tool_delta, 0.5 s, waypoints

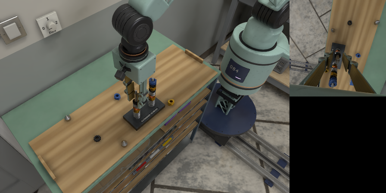R -31 699 513, 0 100 0, -73 0 68, 42. Camera 858, 0 80 60, 100 0 0

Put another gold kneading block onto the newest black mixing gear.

R486500468500500500501
